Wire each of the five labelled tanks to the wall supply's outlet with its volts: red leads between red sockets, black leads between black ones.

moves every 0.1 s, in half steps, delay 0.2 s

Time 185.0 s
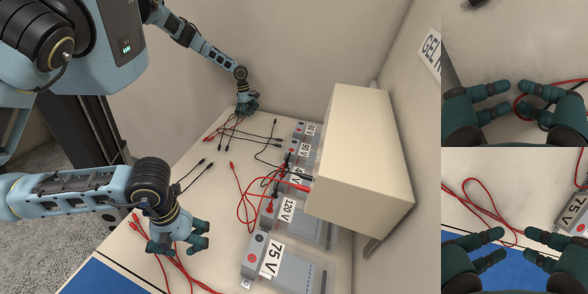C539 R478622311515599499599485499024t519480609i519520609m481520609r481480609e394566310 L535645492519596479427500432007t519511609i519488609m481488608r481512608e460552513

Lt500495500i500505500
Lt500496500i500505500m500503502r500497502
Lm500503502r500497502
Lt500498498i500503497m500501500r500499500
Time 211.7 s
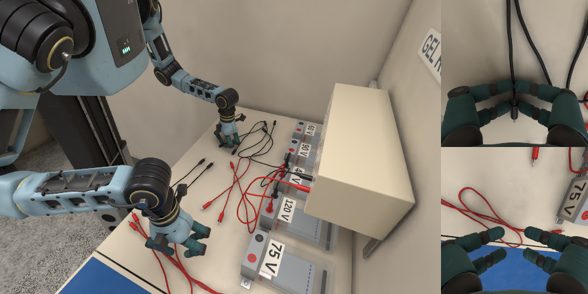C539 R478622311514599499597486480024t519480609i519520609m481520609r481480609e394569314 L507646435501600500555500416000t519507609i519491609m481487609r481513609e446581480

Lt500484483i500524473m500524475r500476475
Lt500484484i500523475m500522477r500478477
Lt500485485i500522476
Lt500487488i500519480m500521479r500479479
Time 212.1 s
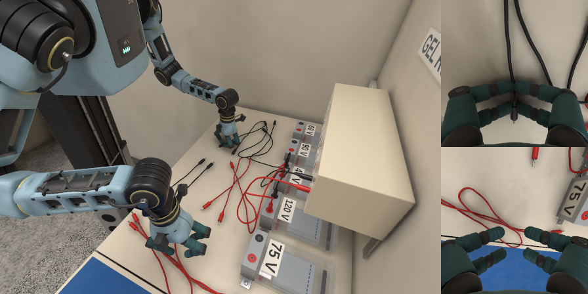C539 R479623311514599499597486480024t519480609i519520609m481520609r481480609e394569314 L507647435501600500555500416000t519505606i519495606m481490606r481510606e446581480

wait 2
L499504502e477510473
Le458518442
Le444522417
L499504502e445518405
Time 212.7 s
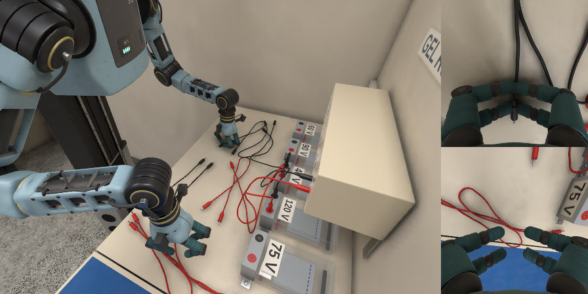C539 R479622311514599499597486480024t519480609i519520609m481520609r481480609e394569314 L507647435500600500555500416000t519505606i519495606m481490606r481510606e445581479

Le451512397
Le457504394
L487492491498502499500e457496409
L469474472494506501500e458492439
